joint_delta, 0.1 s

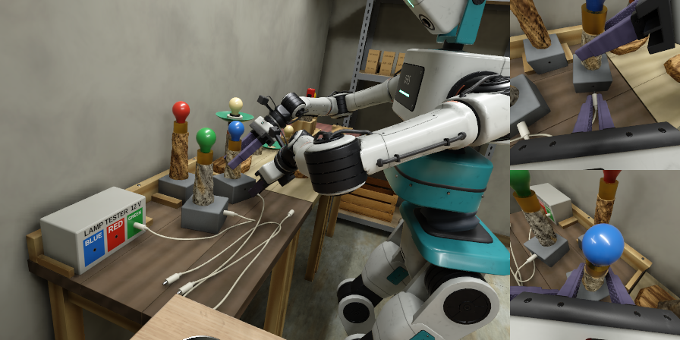R joints 56 41 -68 108 -142 59 41, 581 -96 873, 63 32 -71, 44 -90 0, 50. L joints 69 28 -97 108 -144 50 67, 486 -41 812, 46 -47 -75, -54 -82 18, 11. Torso joints 343. Base. Camera 368 910 1239, 12 -93 -35, -98 -17 10

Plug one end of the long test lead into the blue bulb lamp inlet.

R501504502498504500499490 L503493501487508495492489 B500500500
